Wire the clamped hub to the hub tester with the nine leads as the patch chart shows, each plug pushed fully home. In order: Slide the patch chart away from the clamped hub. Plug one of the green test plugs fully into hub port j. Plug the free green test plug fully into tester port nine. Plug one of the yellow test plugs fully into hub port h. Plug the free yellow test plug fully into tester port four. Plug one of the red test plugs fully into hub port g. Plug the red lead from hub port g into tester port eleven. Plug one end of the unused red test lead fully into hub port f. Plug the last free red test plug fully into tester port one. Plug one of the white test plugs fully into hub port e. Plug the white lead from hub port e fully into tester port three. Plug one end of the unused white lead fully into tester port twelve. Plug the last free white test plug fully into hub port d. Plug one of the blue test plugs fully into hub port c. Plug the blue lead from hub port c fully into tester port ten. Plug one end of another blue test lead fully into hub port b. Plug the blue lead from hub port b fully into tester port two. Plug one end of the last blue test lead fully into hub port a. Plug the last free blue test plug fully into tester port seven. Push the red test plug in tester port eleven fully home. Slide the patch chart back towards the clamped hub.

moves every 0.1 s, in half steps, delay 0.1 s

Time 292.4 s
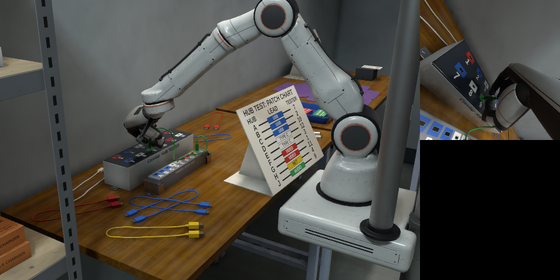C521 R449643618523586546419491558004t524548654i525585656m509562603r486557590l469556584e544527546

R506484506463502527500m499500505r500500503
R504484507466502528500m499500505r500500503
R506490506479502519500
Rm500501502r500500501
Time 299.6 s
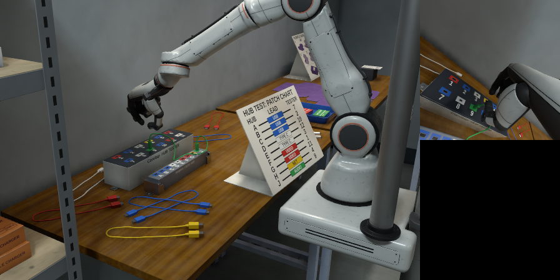C521 R447623614503596527422486561008t524545654i525588657m509562606r486557594l469556584e559518543

hold
R503500501
hold
R504506502497500499500
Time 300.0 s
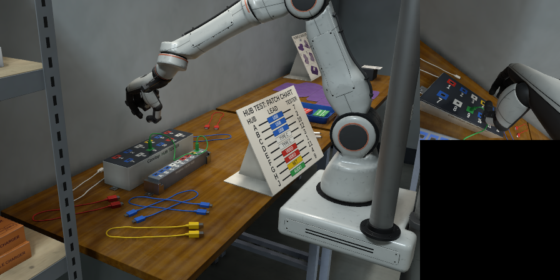C521 R446620614504596526422486561008t524545654i525588657m509562606r486557594l469556584e559518543

R504530507493498500500t500503499i500497499m500500499r500500499l501500500
R506556513487496502500t500502500i500498500r501500500
R508572516484494501500t500503499i500497499m500500499r500500499
R510568518487494502500t500499501i500500501
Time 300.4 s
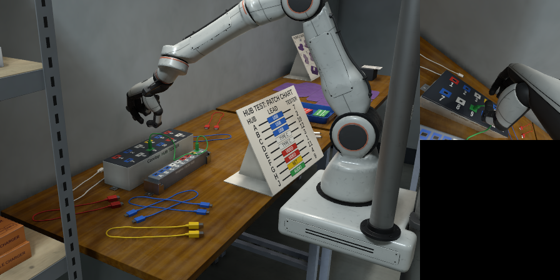C521 R447629615503598520420491560005t525547654i525586656m509562605r486557594l470556584e555520547

R510556515t500501500i500498499
R511538512t500499501i500500501m500500501r500500501
R510524508t500501500
R508514504i500501500
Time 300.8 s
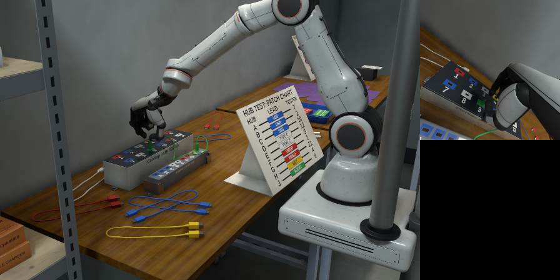C521 R448640618503599515419493558005t525547654i525585657m509562605r486557594l470556584e553523551

R504504502
hold
hold
hold
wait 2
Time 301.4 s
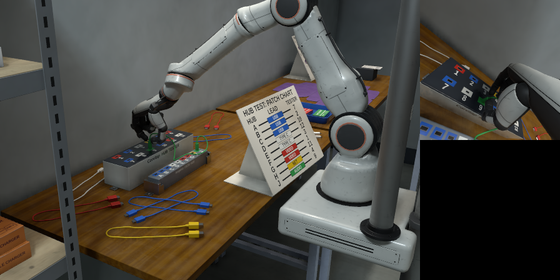C521 R449642618502599516419493558005t525548654i525586656m509562605r486557594l470556584e552523551

R502498499
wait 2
Ri500499500
R502496499t500504500i500495500
hold
R502498499t500504500i501495500
Rt500503500i501495500
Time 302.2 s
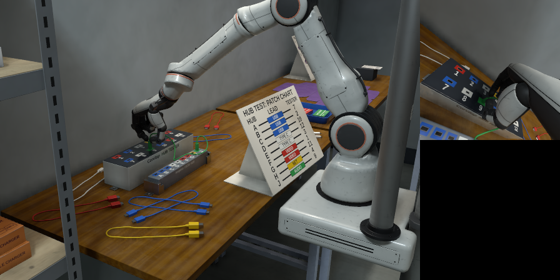C521 R448642618502599516419493558000t525551654i526581657m509562605r486557594l470556584e552523551

R503498501t500498500i501495500
Ri500495500
R503500501t500499500i499500500
Rt501507498i501496497m500500498r500500498l500500499
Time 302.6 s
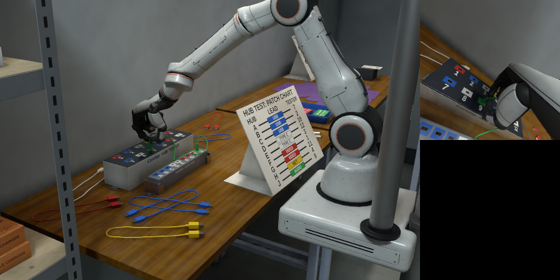C521 R449642618502599516419493558000t524550654i526577657m509562605r486557594l470556584e552523551

Rt501513495i502491494m500499495r500500496l500500496
Rt502516493i503487492r500500496l501500496
Rm500500495r500500496l501501496
Ri502486492m500500495r500500496l501501497
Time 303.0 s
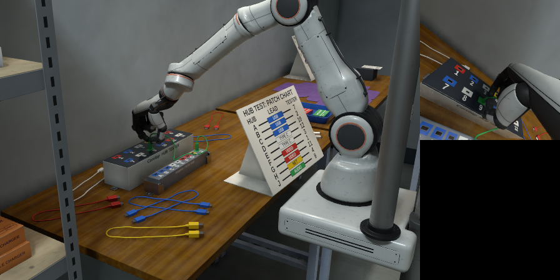C521 R449642618502599516419493558000t525553654i528577657m509561600r486557590l470556580e552523551

R500504500r500500496l501501497
R500508500m500500496r500501496l500501497
R503514501m500500496r500501496l500501497
R503518501
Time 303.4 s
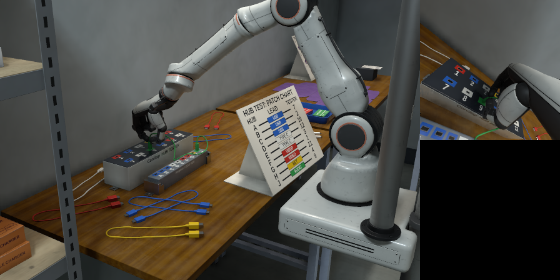C521 R448642618502599516419492558000t524552654i526577657m509562594r486558585l470558576e552523551

R503520501m500501496r499501496l500501497
R503516501499500498500
hold
Rm500502498r500502498l500501499
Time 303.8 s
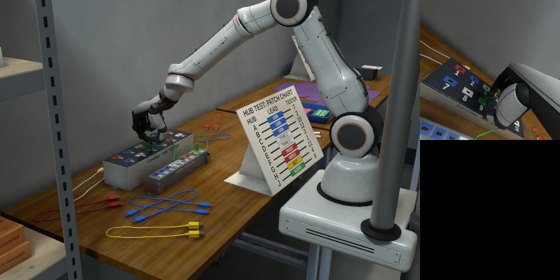C521 R448642618502599515419492558000t524552654i526577656m509563590r486558581l469559573e552523551

hold
R503508501t502513495i502488494r500502499
R504502499t502512495r499502499
R504500499t502511495i502489494
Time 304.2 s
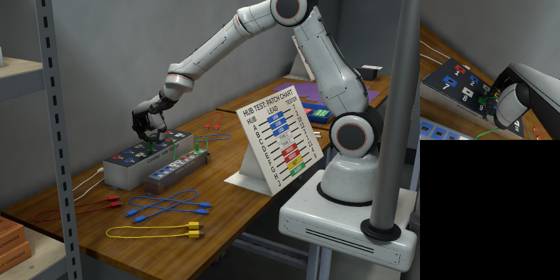C521 R449642618502599515419493558000t524552654i526577657m509564589r486561580l469560572e552523551

Rt502511495i502490494
Rt502510496i502490495
hold
Ri502491495
R503500501t501506497i501495496m500499504r500499502l501499502
R502498499t500499499i499504498m500497510r500498505l502497507
Rt500494500i499509499m499500511r501497511l501498507
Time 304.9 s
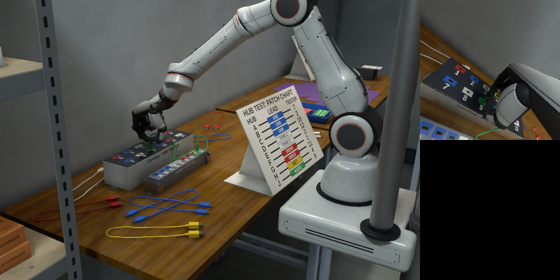C521 R449642618503599515419493558000t524553654i526578656m509563593r485560582l469558575e552523551

R503498501t500493501i499510501m499499510r500498507l500498505
Rt500494501m500500507
R503496501t500498500m500499505r500500503l500500502
R502494499l501500502
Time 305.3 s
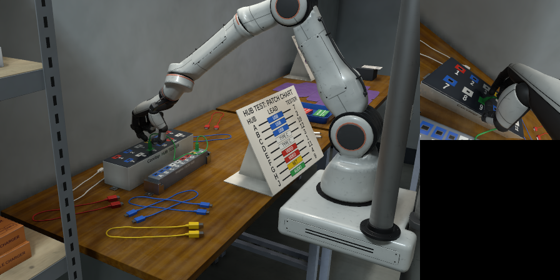C521 R449642618503599515419493558008t524546655i525588657m509562605r486558589l469557580e552523551

R501492497r500500503l501500502
R499486496r500500503l501500502
R498478494i500499500r500499502l500500502
R497470492l500499502
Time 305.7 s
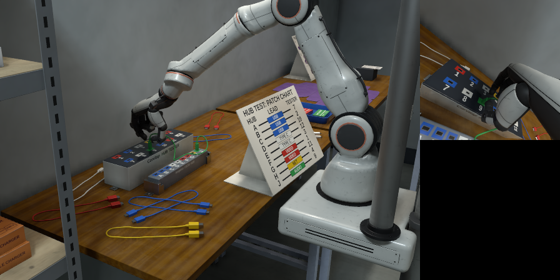C521 R448639617503599515419493558008t524546654i525588657m509562605r486557593l469557583e553522550

R496462491
R494446487l501499501
R491430487
R492428488
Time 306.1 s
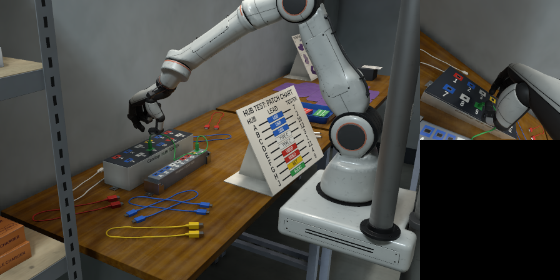C521 R446628615502599516419493558008t524546654i525588657m509562605r486557594l470555585e557520547

R496438491
R498466494
R502488499
R503500501
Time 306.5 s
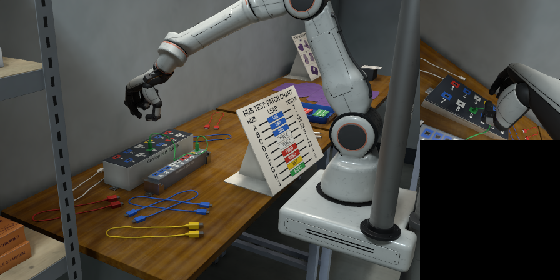C521 R445620614503599516419493558008t524546654i525588657m509562605r486557594l470555585e559518545

hold
hold
Rt500496506i498506507
Rt500479518i496525519
Rt501460522i496546520
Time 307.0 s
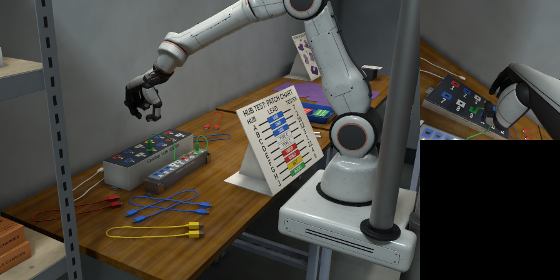C521 R445620614503599515419493558019t524539663i523598667m509562606r486557594l470555585e559518545

Rt501452514i498546510
Rt499461503i501528501
Rt497479498i501515497
Rt497490498
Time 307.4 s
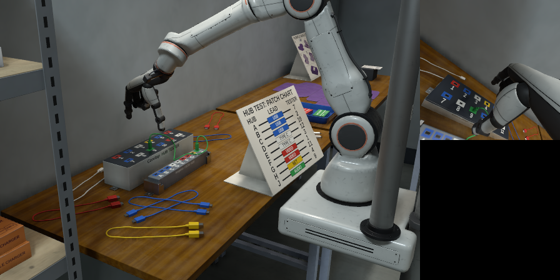C521 R445620614503599515419493558095t523488676i521646677m509562606r486557594l470555585e559518545

Ri500503499
hold
hold
R493504468497488499500t500503501i500496501
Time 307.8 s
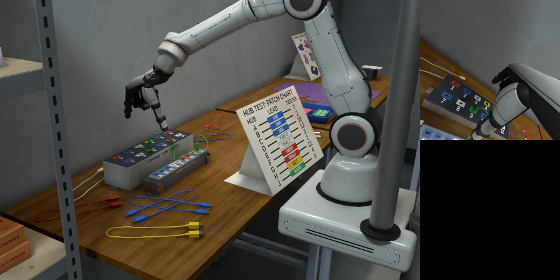C521 R445620614503599515419493558100t522484675i521648676m509562606r486557594l470555585e559518545

R486510432496476501500t500508502i500490502
R481514397494464499500t500511501i500490501
R478512375492454498500t500511500i500489500
R484508373492452498500t500511500i500489500
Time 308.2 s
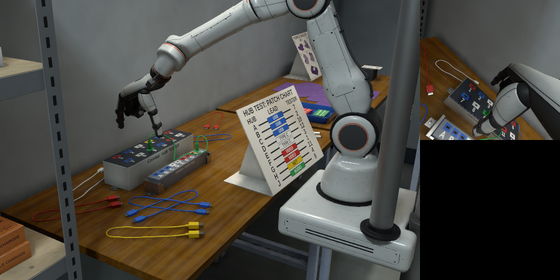C521 R441623593501599512407496536082t522496677i522635678m509562606r486557594l470555585e560517542

R492504380492452498500t500511500i500488500
R499504385492450498500t500513500i500488500
R507504389492450498500t500512500i500488500
R514508389492448498500t500511500i500488500
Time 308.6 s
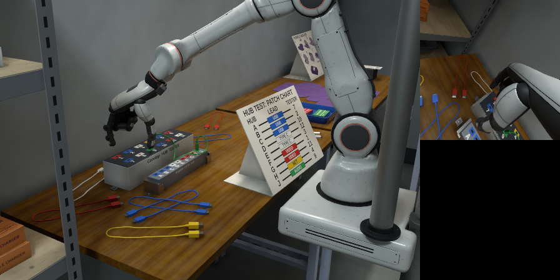C521 R440624568499600509400499501059t522511677i522619678m509562606r486557594l470555585e562516538

R523514388492444498500t500511500i500488500
R532522389492442496500t500510500i500488500
R543528389492438496500t500510500i500488500
R557538387494432494500t500509500i500488500
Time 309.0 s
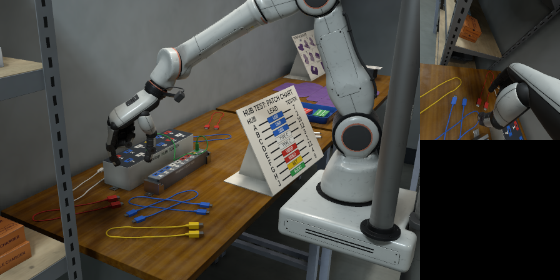C521 R446629544499600506409502458038t522523677i522604678m509562606r486557594l470555585e563515536

R567544395494428494500t500510500i500488500
R575548404494428494500t500510500i500488500
R581550419496430493500t500511500i500494500
R588554431497430492500t500511500i500496500
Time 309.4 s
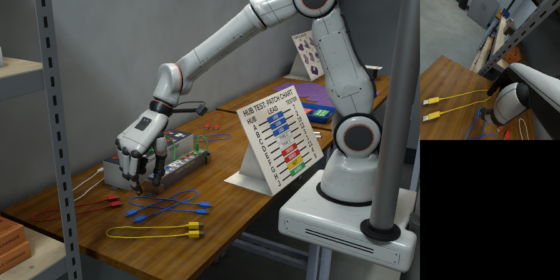C521 R461640523499600506444504417019t522536677i522590678m509562606r486557594l470555585e560516534

R584556446497436495500t500501499i500496499
R579558456497444495500t499500500i500498500
R557552474498464494500t499503500
R533544488499484496500t500506499i500496499m500500499r500500499l500500499
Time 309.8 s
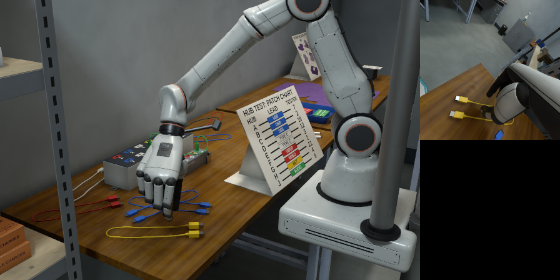C521 R476652513500600506480506402014t521540677i522588678m509562606r486557594l470555585e555518533

R517528496498496497500t500501500i499500500r500501500l501500500
Rt500501500m500500501l501500500
Rt500501501m500500501l500500501
Ri500501500
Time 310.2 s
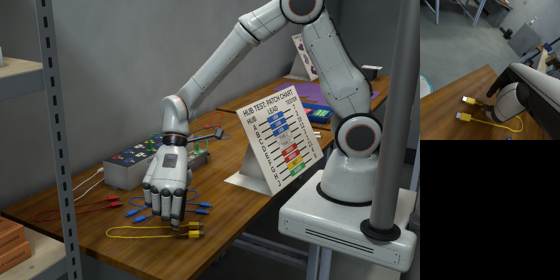C521 R478656512501600505482505402010t521543677i522588678m509562606r486557594l470555585e553520533

Rt500501500
R513506498500502500500
R527514494498504501500
R535518491498504501500
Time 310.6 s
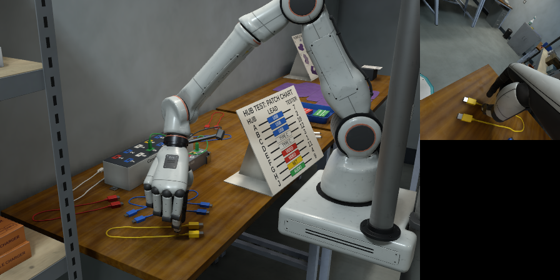C521 R480658512501600504481504402009t521544677i522588678m509562606r486558594l470555585e554519533

R538518491498506501500
R527518494
R513514498
R503510501
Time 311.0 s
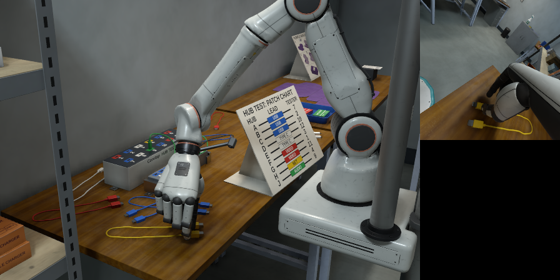C521 R485662510501600504478504403009t521544676i522588678m509562606r486558594l470555585e555519533

hold
R503504501
hold
R503504501497500499500
R502502503
R501502509
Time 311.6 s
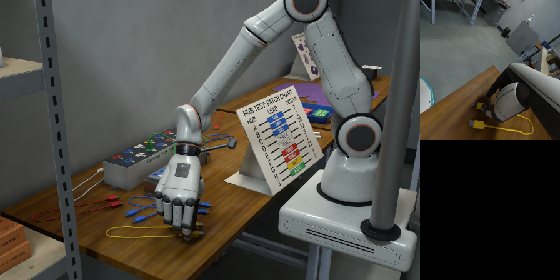C521 R485662510501600503478504403009t521544676i522588678m509562606r486558594l470555585e555519533

R502502511
R501502512
R501502512t499497501
R501502512
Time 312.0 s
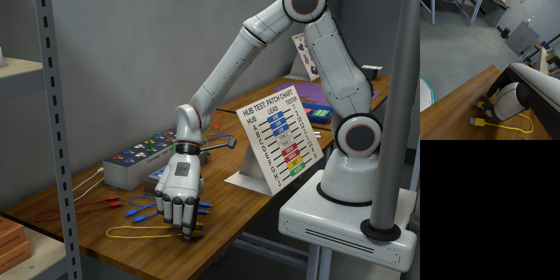C521 R485662512501600503478503403008t522546676i522588678m509562606r486558594l470555585e554519534

R503502508
R503502505
hold
hold
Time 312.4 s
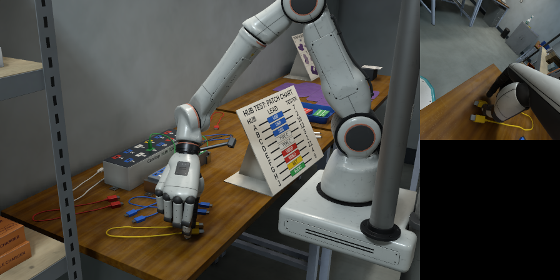C521 R485662513501600503478503403010t521543677i522588678m509562606r486558594l470555585e554519534

Ri502498499
Ri502497500
Ri502497500
Ri502496500
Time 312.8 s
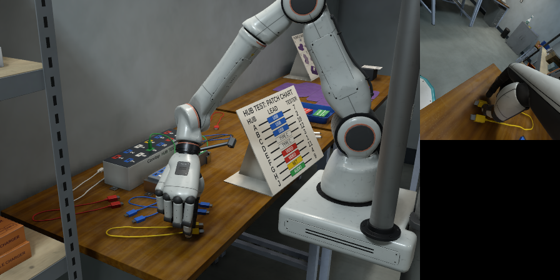C521 R485662513501600503478503403009t521543677i524586678m509562606r486558594l470555585e554519534

hold
Ri502496500
Ri502496500
hold
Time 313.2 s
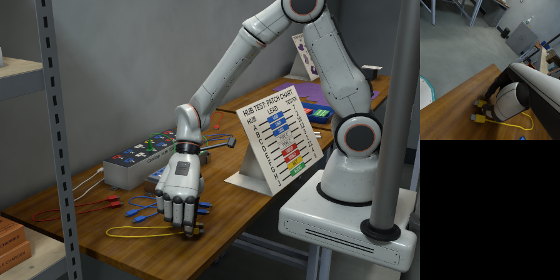C521 R485662513501600503478503403007t520543677i527581678m509562606r486558594l470555585e554519534

Ri501496500
Ri501497500
Ri501498500
Ri501500500
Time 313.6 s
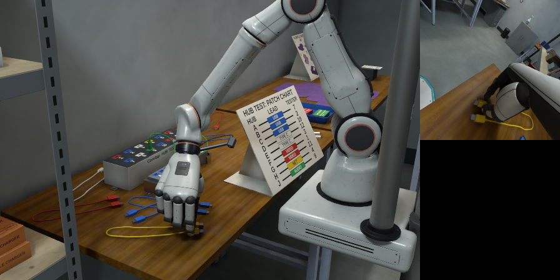C521 R485662513501600503478503403005t520543677i528577678m509562606r486558594l470555585e554519534

Ri501500500
R501504502504500499500i501500500
R501506502507500500500i501500500
R501506502507500500500
R502506503506500498500
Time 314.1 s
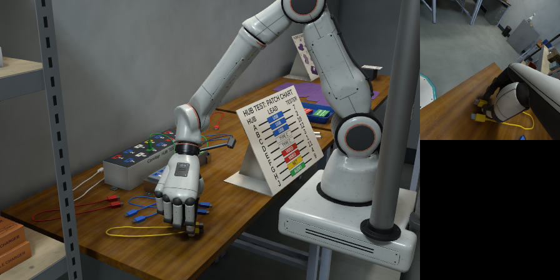C521 R485663514501600507478507403006t520542677i530577678m509562606r486558594l470555585e554519534

R501508504506500498500
R501506504
hold
R502504506i500501501
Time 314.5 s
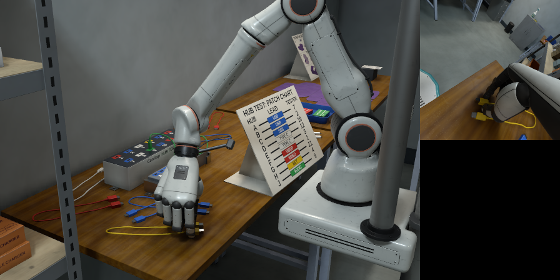C521 R485664514503599510478510403006t520542677i530577678m509562606r486558594l470555585e553519533

hold
hold
hold
Rt501506499i496500500
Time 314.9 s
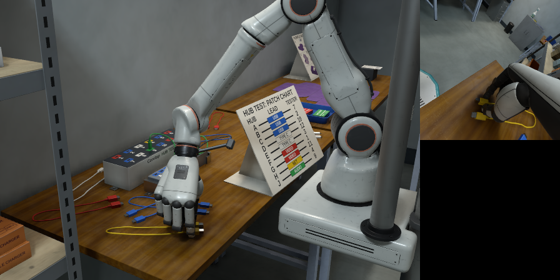C521 R485664514503600509478510403005t520543677i530577678m509562606r486558594l470555585e553519533

R503504505t501508499i494497500
R502502503t501504499i494501500
R499498503t501509498i498496498m500500498r500500498l501500498
R499490503t502515496i501490496m500499495r500500496l501500496
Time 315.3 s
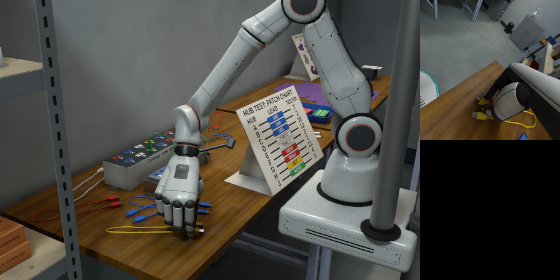C521 R485664515503600510478510403004t520544677i524576678m509562606r486558594l470555585e554519533

R501480502t501517495i502486494r500500496
R503482501i503485494m500500495r500500496l501501496
Rt501516496i503484494m500500495r500500496l501501496
Rr500500496
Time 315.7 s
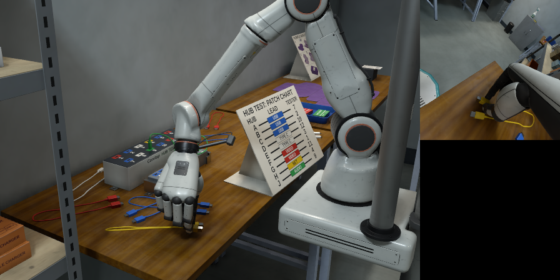C521 R485661515502599510478510403001t519546676i524575677m509561600r486557589l470556580e556518533

Ri502485495m500500496r500501496l500501497
Rm500500496r499501496l500501497
hold
R502498503t502517495m500500496r499501496l500501497
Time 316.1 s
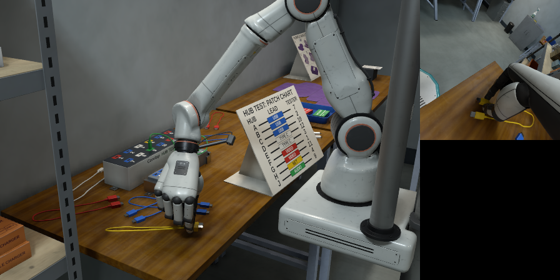C521 R485661515502599510478510403001t519546677i524575678m509561594r486558584l470558576e556518533

hold
Rt502517495m500501497l500501498
Rt502517495m500502498r500502498
hold
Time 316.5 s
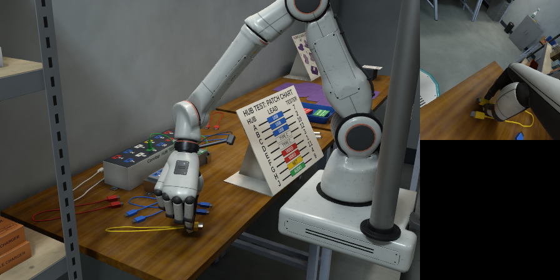C521 R485661515502599510478510403001t518546677i524575678m509562590r486559581l469559573e556518533

hold
hold
R501480502t502518495i502484493m500501499r500501499
R498458501i502483493
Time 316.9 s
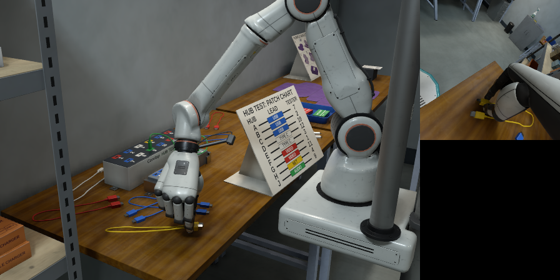C521 R485661515502599510478510403002t517546677i524575678m509563589r486560580l469559573e557518533

R492432503
R488418503
R484412506
R482408505
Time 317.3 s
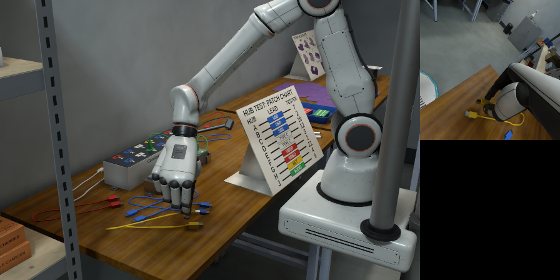C521 R483646516502599510478510403002t516546677i524574678m509564589r486561579l469559573e566514532

R482410505
R479412512
R476418540498506501500
R475426570497512502500
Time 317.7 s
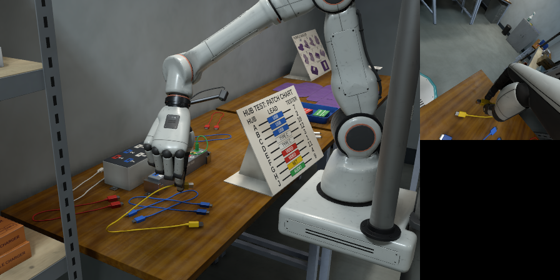C521 R478626518501600510477510403002t516546677i524574678m509564589r486561579l469559573e571512532

R476428596493516504500
R475430613493518507500
R481446626493520507500
R487470632494520506500
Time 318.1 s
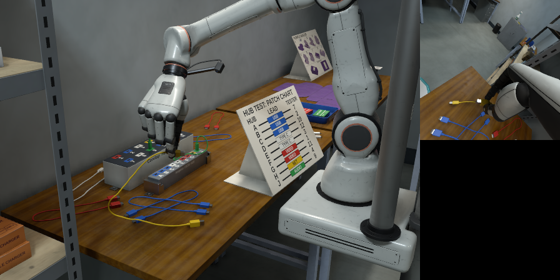C521 R472611539497600505465503406002t516546677i524574678m509564589r486561579l469559573e573512536

R493494633496520508500
R500512633496520508500
R506548616496518508500
R510580604498516508500
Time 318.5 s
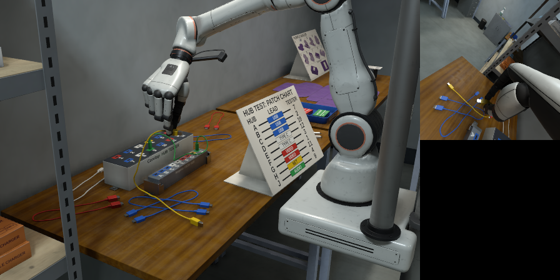C521 R471611567492600500452496412002t516546677i524574678m509564589r486561579l469559573e568515546

R513600590500514507500
R516604581500512507500
R519608574500512507500
R518602565501512504500
